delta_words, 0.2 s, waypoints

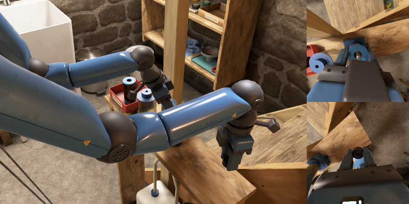R 210 624 518, 0 100 0, 18 0 -98, 32. L 59 646 776, 42 91 8, 19 0 -98, 54. Base. Camera 781, 0 63 78, 100 0 0

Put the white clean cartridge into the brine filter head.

R up 1 tipaway 0 close 32 L left 1 down 15 tipaway 0 close 8 B500500500
